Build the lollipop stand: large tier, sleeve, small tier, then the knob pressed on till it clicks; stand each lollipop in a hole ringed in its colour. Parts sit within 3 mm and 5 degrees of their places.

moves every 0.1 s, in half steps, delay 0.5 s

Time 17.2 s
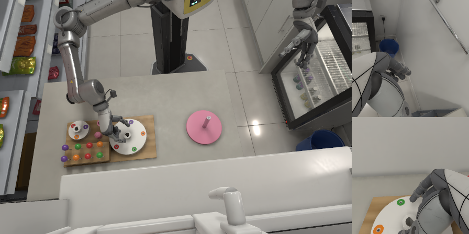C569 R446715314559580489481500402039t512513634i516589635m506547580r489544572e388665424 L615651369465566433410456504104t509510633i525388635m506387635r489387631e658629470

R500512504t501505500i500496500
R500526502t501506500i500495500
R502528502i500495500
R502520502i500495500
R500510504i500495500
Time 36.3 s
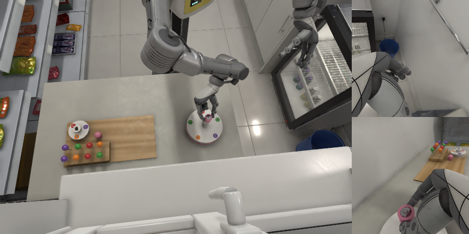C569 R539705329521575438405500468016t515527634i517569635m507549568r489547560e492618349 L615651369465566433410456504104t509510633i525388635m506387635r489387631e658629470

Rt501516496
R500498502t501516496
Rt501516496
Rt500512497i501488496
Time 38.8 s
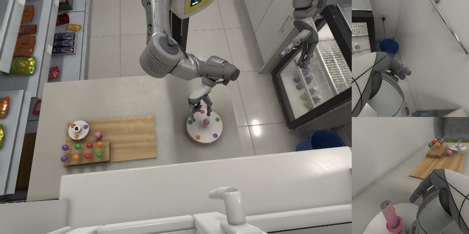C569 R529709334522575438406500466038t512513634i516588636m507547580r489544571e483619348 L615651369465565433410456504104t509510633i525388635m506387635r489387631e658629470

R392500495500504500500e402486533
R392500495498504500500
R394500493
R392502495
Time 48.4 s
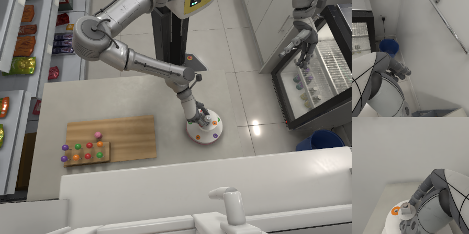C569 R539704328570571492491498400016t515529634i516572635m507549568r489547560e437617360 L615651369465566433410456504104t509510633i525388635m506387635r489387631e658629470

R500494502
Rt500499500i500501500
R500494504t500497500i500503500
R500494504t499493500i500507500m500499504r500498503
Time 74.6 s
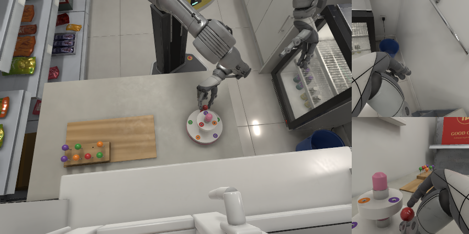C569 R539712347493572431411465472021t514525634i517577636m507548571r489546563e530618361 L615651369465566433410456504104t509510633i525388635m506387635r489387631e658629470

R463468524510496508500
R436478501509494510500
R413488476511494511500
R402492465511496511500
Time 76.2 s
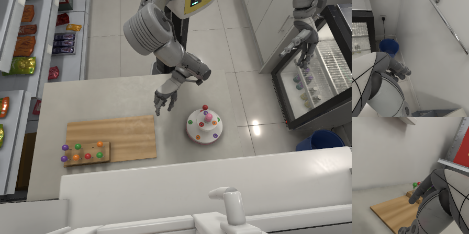C569 R485702334483585450426456450031t513518634i516584636m506547580r489544571e468601354 L615651369465566433410456504104t509510633i525388635m506387635r489387631e658629470

R402496463507494512500e390528577
R402496463507494512500
R400496463507494512500
R404498463507492512500
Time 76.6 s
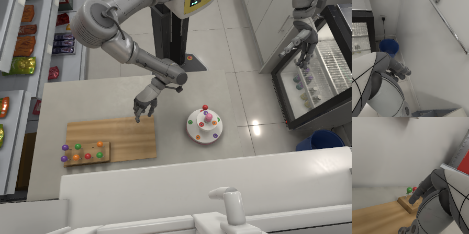C569 R463701326478587456432454443031t513518634i516584636m506547580r489544571e432606367 L615651369465566433410456504104t509510633i525388635m506387635r489387631e658629470

R402500465507492512500
R402500465505494512500e478492533
R402500463507494512500e489492519
R404502463507494514500e491496514
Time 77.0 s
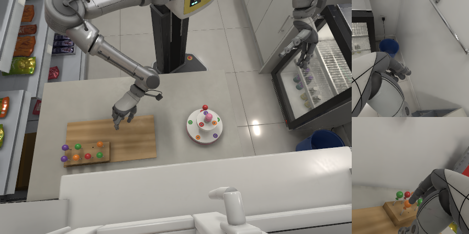C569 R442702318472588462439453436031t513518634i516584636m506547580r489544571e412611383 L614651369465566433410456504104t509510633i525388635m506387635r489387631e658629470

R404502463507494512500
R402502463507494512500
R404502465507494512500
R412502467507494512500
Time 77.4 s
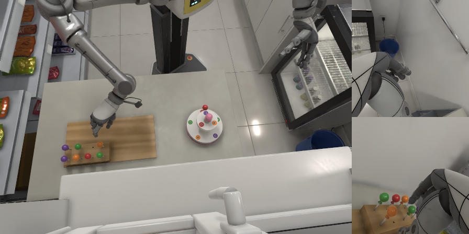C569 R420702311466588466447452430031t513518634i516584636m506547580r489544571e405610392 L615651369465566433410456504104t509510633i525388635m506387635r489387631e658629470

R421502470507494512500
R447510479505494510500
R473518489
R490512496
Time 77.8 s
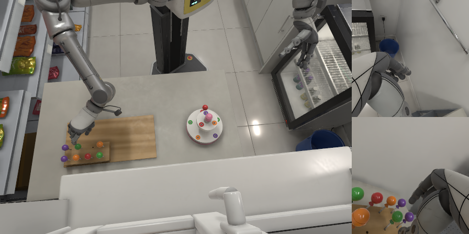C569 R398704303459586470455452425031t513518634i516584636m506547580r489544571e405610394 L615651369465566433410456504104t509510633i525388635m506387635r489387631e658629470

hold
hold
hold
hold
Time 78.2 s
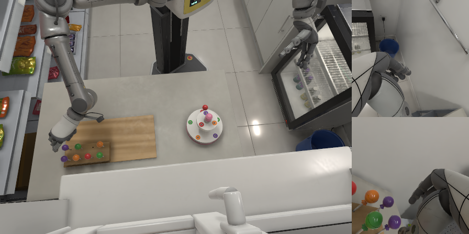C569 R383706297453584473462453420031t513518634i516584636m506547580r489544571e407611390 L615651369465566433410456504104t509510633i525388635m506387635r489387631e658629470

R502498502
R504496502
hold
hold
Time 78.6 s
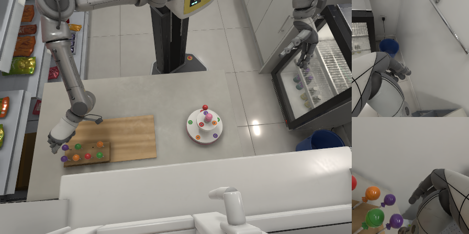C569 R382707297453584473462453420031t513518634i516584636m506547580r489544571e407611389 L615651369465566433410456504104t509510633i525388635m506387635r489387631e658629470

hold
R500514504t501505500i500496500
R500530504t501506500i500494500
R500530502t501506500i500494500
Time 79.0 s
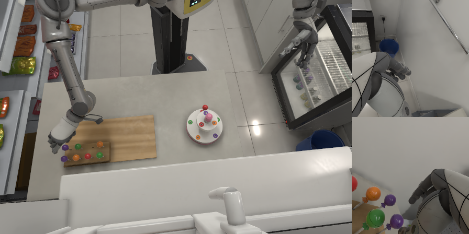C569 R383707297453584473462453420031t513518634i516584636m506547580r489544571e407611389 L615651369465566433410456504104t509510633i525388635m506387635r489387631e658629470

R500522502t501504500i500494500
Rt501503500i500494500
R500500504500500502500t501503500i500493499
Rt501504500i500493499
Ri500494500
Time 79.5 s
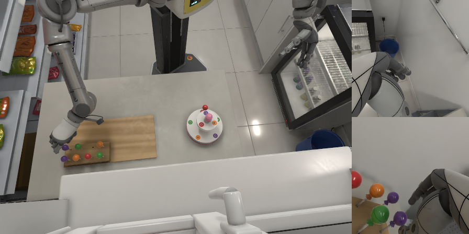C569 R383712297453584473462453420024t514523634i516579636m507547580r489544571e410612385 L615651369465566433410456504104t509510633i525388635m506387635r489387631e658629470

Rt501504500
Rt501504500i499500500
Rt500503500i500496499
R502494504t500507498i501490497m500500497r500500498
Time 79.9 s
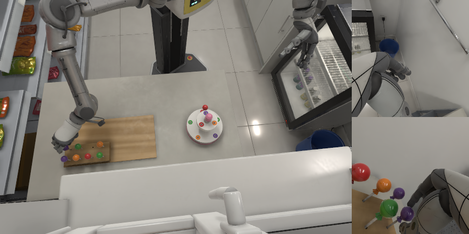C569 R383714297453584473463453420016t515527634i517572635m507547580r489544571e411613383 L615651369465566433410456504104t509510633i525388635m506387635r489387631e658629470

R502476504t501512496i503485495r500500497
R500456502t501513496m500500496r500500497
R498438504t501515496i502486496m500500497r500500497
R502426504t501515496m500500497r500500497
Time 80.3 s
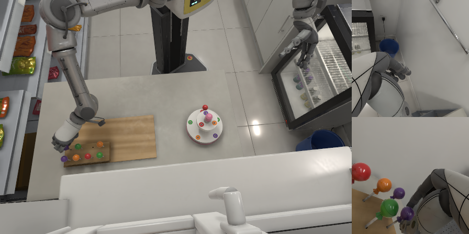C569 R383714297453584473463453420012t515530634i516570636m507547580r489544571e411613383 L615651369465566433410456504104t509510633i525388635m506387635r489387631e658629470

R510412503t501515496m500500497r500500497
R522406501t501515496m500500497r500501497
R554428501500498502500t501515497m500500497r500501497
R584458500t501515497m500500497r500501497
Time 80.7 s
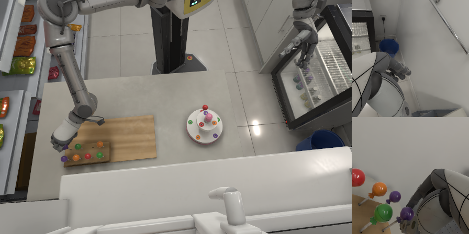C569 R383708297453584473463453420011t515530634i517567635m507547577r489544568e407611390 L615651369465566433410456504104t509510633i525388635m506387635r489387631e658629470

R600480497t501515496m500500497r500501497
R606490495t501515496m500500497
R606494497502500502500t501514496m500501498r500501499
R604494499t501514496m500501498r500501499
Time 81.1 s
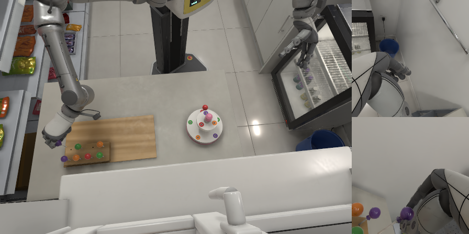C569 R386690297452584473463453420011t515530634i517567635m507547573r489544564e402607400 L615651369465566433410456504104t509510633i525388635m506387635r489387631e658629470

R606492499t501514496m500501499
R606494499t501514496
R606496499t501514496
R606496501500500502500t500514496
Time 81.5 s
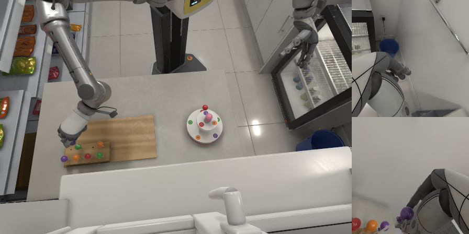C569 R409686296452583473464453420011t515530634i517567635m507547569r489545561e406608394 L615651369465566433410456504104t509510633i525388635m506387635r489387631e658629470

R606496503t500514496
R606498505t500514496
R606502509502500500500t500514496e569508439
R606502511t500514496e575506442
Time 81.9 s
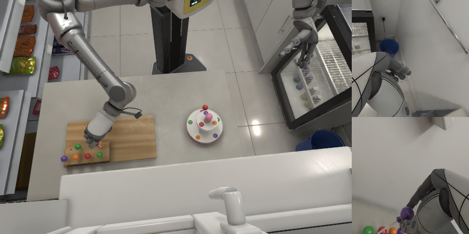C569 R432685295451583473464453419011t515530634i517567635m507548568r489546560e413609382 L615651369465566433410456504104t509510633i525388635m506387635r489387631e658629470

R606502511500500502500t500514496e579508444
R605506513t500514496
R603508517t500514496
R603508519t500514496
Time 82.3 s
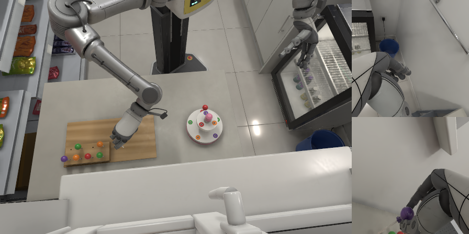C569 R455685295451583473464453419011t515530634i517567635m507548568r489546560e426612369 L615651369465566433410456504104t509510633i525388635m506387635r489387631e658629470

R601510521502498502500t500514497
R603512523t500514497e602510465
R603514523t500514496e616494472
R603514525t500515496e625484480
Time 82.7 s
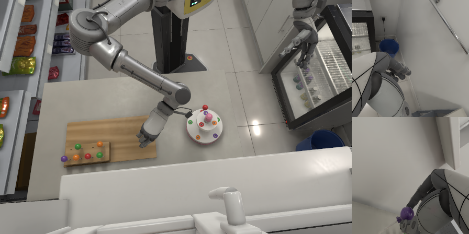C569 R478686297450582473465453419011t515530634i517567635m507548568r489546560e443614358 L615651369465566433410456504104t509510633i525388635m506387635r489387631e658629470

R601514529t500515496e627480490
R599514529500500502500t500514496e632484499
R599514529t500514496e632486509
R601516529t500514496e622502512
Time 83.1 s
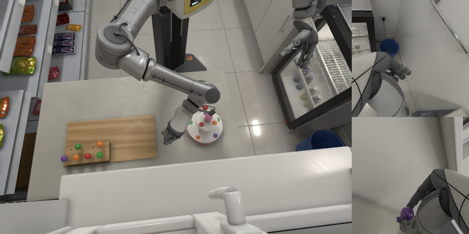C569 R501689301449582474466453419012t515530634i517567635m507548568r489546560e465615351 L615651369465566433410456504104t509510633i525388635m506387635r489387631e658629470

R601516529t500514496e615510518
R599518527502498500500t500514496e607518521
R589522525t500514496
R573530522t500514496
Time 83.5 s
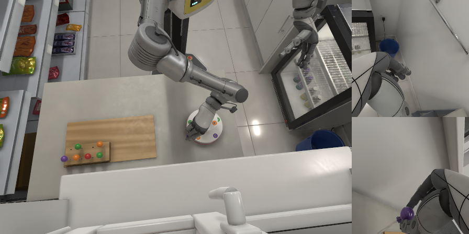C569 R523693307448581474467452419011t515530634i517567635m507548568r489546560e492611350 L615651369465566433410456504104t509510633i525388635m506387635r489387631e658629470

R543534514500500500500t500514496
R518534507t500514496
R502520504t500514496
R498504502t500514496
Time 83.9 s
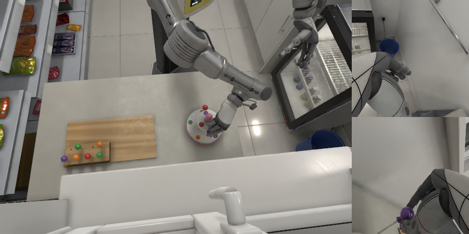C569 R545698312448581474467453418011t515530634i517567635m507548568r489546560e515615354 L615651369465566433410456504104t509510633i525388635m506387635r489387631e658629470

Rt500514496
Rt500514496
Rt500514496
Rt500514496
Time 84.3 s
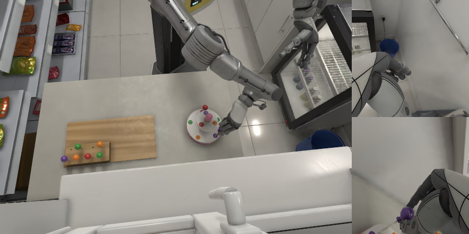C569 R554705314447581474467453418011t515530634i517567635m507548568r489546560e522621356 L615651369465566433410456504104t509510633i525388635m506387635r489387631e658629470

R498500502t500514497
R496500502t500514497
Rt500514496
Rt500515496
Rt500515496
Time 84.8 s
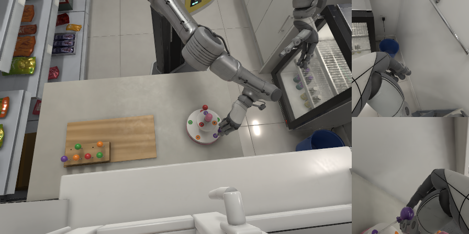C569 R554705314448581474467453418011t515530634i517567635m507548568r489546560e521621356 L615651369465566433410456504104t509510633i525388635m506387635r489387631e658629470

Rt499514496
R498498500502500500500t499514496
R496500498506500498500t499514496
R494504498506500496500t499514496
R496510500t499514496
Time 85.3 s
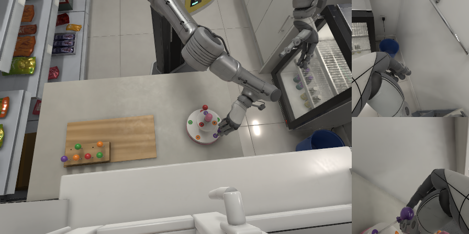C569 R553705314448581474467453418011t515530634i517567635m507548568r489546560e521621356 L615651369465566433410456504104t509510633i525388635m506387635r489387631e658629470

R498514502t499514496
R500516502t499514496
R500514502t499514496
R498510502t499514496
R498508502t499514496
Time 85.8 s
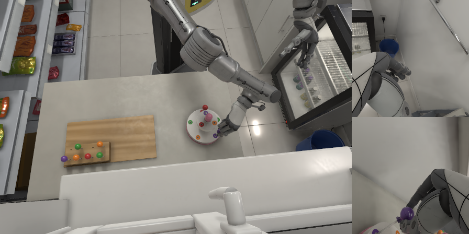C569 R553706314449583477467456417011t515530634i517567635m507548568r489546560e520621355 L615651369465566433410456504104t509510633i525388635m506387635r489387631e658629470

R498506502t499514496
Rt499514496
Rt499514496
Rt499514496
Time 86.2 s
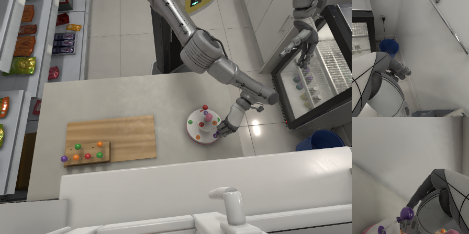C569 R553710314449583477467456417011t515530634i517567635m507548568r489546560e521624355 L615651369465566433410456504104t509510633i525388635m506387635r489387631e658629470

Rt499514496
Rt499514496
R500498502500498500500t499507498i501493498
R500498504500496500500t500500501i500499500
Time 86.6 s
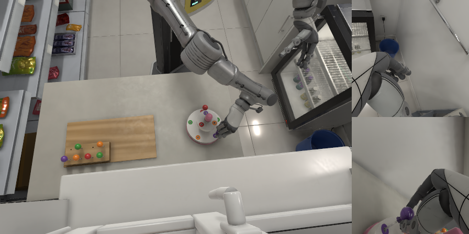C569 R553711314449583477467456417011t515530634i517567635m507548568r489546560e521625355 L615651369465566433410456504104t509510633i525388635m506387635r489387631e658629470

R498498504500496500500t500499500i500501500
R498498502
Rt500500499i500501500
Rt500499500i500501500
Rt500496500i500505500m500500501r500500501
Rt499493500i500510500m500500502r500498505
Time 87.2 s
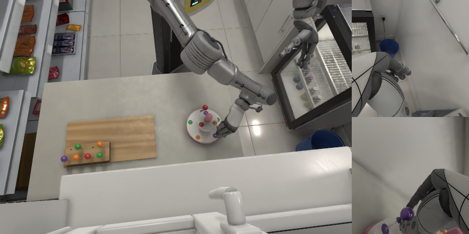C569 R553711314450583476468456416014t515528635i516568636m507548568r489546560e520624355 L615651369465566433410456504104t509510633i525388635m506387635r489387631e658629470

Rt499495500i500508500m500499508r500497507
Rt500498500m500500506r500498507
Rt500501500m500500507r500499506
R498488502t500499500i500503500m500499505
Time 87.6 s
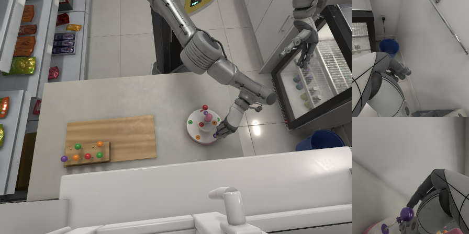C569 R553711314450583476469456416017t515527634i517570636m507548568r489546560e520624355 L615651369465566433410456504104t509510633i525388635m506387635r489387631e658629470

R498468502498502498500t499496500i499505500m500499504
R496444502496504494500m500500502r500500501
R488424499495508490500i500503500m500500501
R468428494491512486500
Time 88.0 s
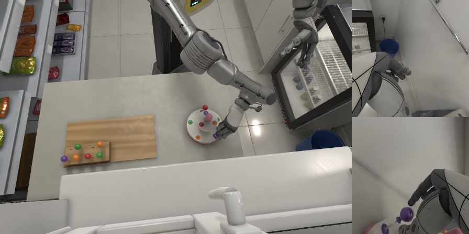C569 R553712314450583476469456416025t514522634i517578636m507548575r489543569e520624355 L615651369465566433410456504104t509510633i525388635m506387635r489387631e658629470

R443448487489516483500
R419468480487516483500
R403476475487516483500
R397478473487516483500
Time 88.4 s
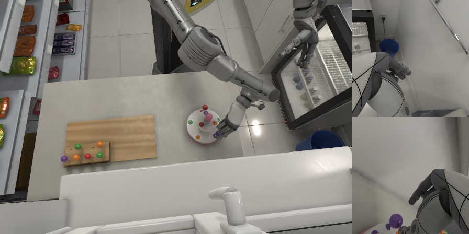C569 R552701313453584475464456418030t513519634i516583636m507547580r489543571e516616354 L615651369465565433410456504104t509510633i525388635m506387635r489387631e658629470

R397476473487516483500
R399478475487516483500
R399480477487516483500
R397482479487516485500
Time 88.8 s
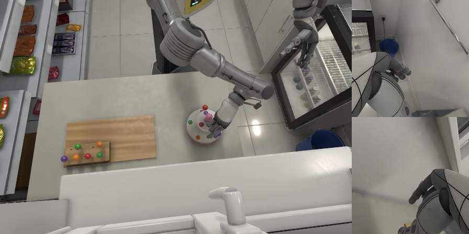C569 R536693309461588472449454427031t513518634i516584636m507547580r489543571e499609352 L615651369465565433410456504104t509510633i525388635m506387635r489387631e658629470

R395486483487516485500
R395492487485516483500
R394496489485516483500
R394502493485516485500
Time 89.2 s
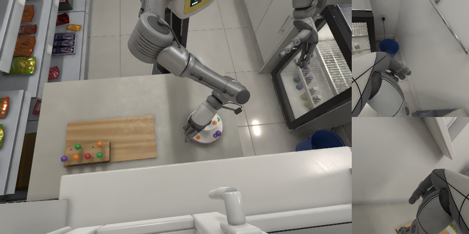C569 R514688303470589467435455439031t513518634i516584636m507547580r489543571e477605352 L615651369465566433410456504104t509510633i525388635m506387635r489387631e658629470

R394506497483516487500
R396512501481516489500
R398516503479516489500
R398520507479516489500
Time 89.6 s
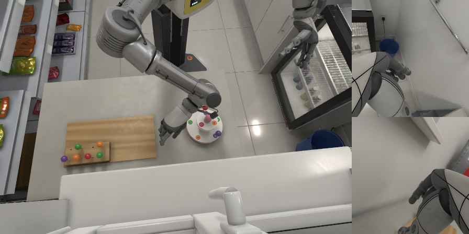C569 R491687299477589461423459452031t513518634i516584636m507547580r489543571e456605356 L615651369465566433410456504104t509510633i525388635m506387635r489387631e658629470

R399524509481516489500
R399528513481516489500
R399530513481516489500
R401530515483516489500
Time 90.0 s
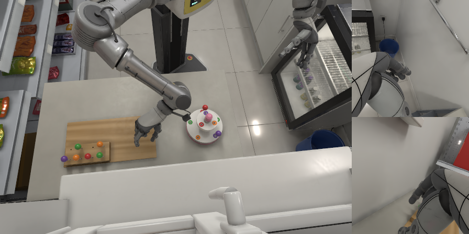C569 R468690297480585451414461467031t513518634i516584636m507547580r489543571e438607363 L615651369465566433410456504104t509510633i525388635m506387635r489387631e658629470

R401530515483516489500
R405528513481516489500
R413526512482514491500
R433526511486512493500
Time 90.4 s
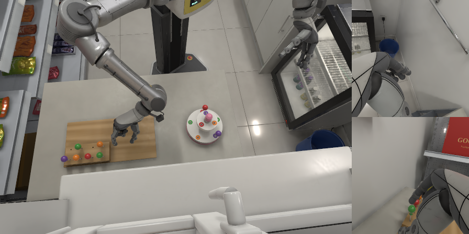C569 R446696299481578441408465484031t513518634i516584636m507547580r489543571e426611370 L615651369465566433410456504104t509510633i525388635m506387635r489387631e658629470

R462526508490508496500
R486520505494504498500
R496508504
R500500504500502500500
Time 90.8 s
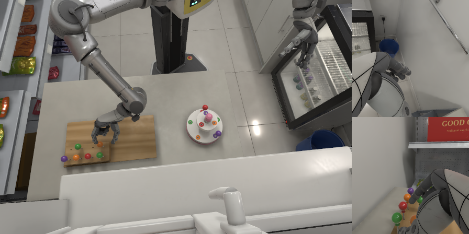C569 R425703301480571433404472499031t513518634i516584636m507547580r489543571e419613375 L615651369465566433410456504104t509510633i525388635m506387635r489387631e658629470

hold
hold
hold
hold
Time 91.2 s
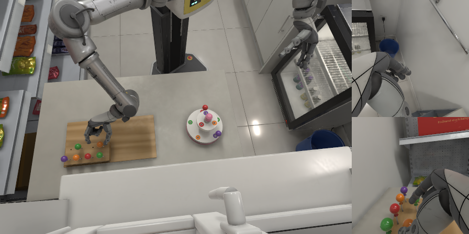C569 R419707301479568430404474504031t513518634i516584636m507547580r489543571e420614374 L615651369465566433410456504104t509510633i525388635m506387635r489387631e658629470

R502496502
hold
R502496504
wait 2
R500514502t500502500i500498500
R500530502t501506500i500495500
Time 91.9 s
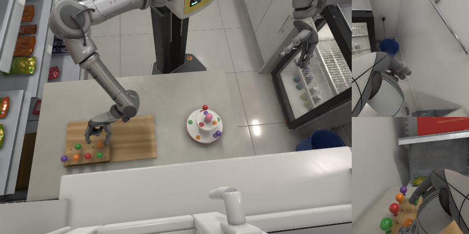C569 R420707302478569430404474504031t513518634i516584636m507547580r489543571e420614374 L615651369465566433410456504104t509510633i525388635m506387635r489387631e658629470

R500532502t501505500i500495500
R502524504t501504500i500494500
Rt501503500i500494500
R500500504t501503500i500494500
Rt501504500i500494500
